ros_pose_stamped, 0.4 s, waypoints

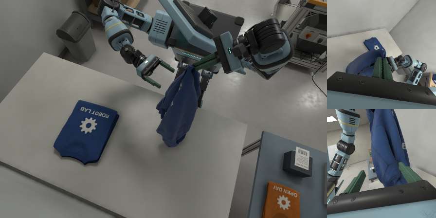R 478 -83 443, 25 97 -1, 97 -25 -1, 94. L 532 43 655, 35 -74 -57, -71 -61 36, 3. Base. Camera 945 63 1159, -41 -12 -91, -37 93 4
right_pose: {position: {x: 0.4778, y: -0.0826, z: 0.4430}, orientation: {x: -0.563, y: -0.432, z: -0.557, w: 0.432}}
right_gripper: {position: 0.0940}
left_pose: {position: {x: 0.5318, y: 0.0431, z: 0.6552}, orientation: {x: 0.835, y: -0.295, z: 0.327, w: 0.329}}
left_gripper: {position: 0.0030}
base: {forward: 0.0000, left: 0.0000, turn_left: 0.000}

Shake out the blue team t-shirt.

right_pose: {position: {x: 0.5017, y: -0.0326, z: 0.4385}, orientation: {x: -0.563, y: -0.431, z: -0.558, w: 0.431}}
left_pose: {position: {x: 0.5313, y: 0.0428, z: 0.6558}, orientation: {x: 0.835, y: -0.295, z: 0.328, w: 0.329}}
left_gripper: {position: 0.0052}
base: {forward: 0.0000, left: 0.0002, turn_left: 0.000}
